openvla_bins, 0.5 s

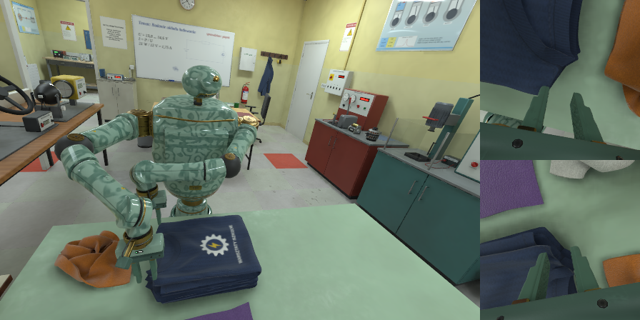R -262 326 603, 0 94 34, -97 9 -24, 29. L -323 229 797, -4 90 44, -96 8 -25, 30. Base. Camera 1459, 13 -90 -41

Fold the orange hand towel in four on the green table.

140 86 111 125 123 138 68 140 86 111 125 123 138 69 128 128 128
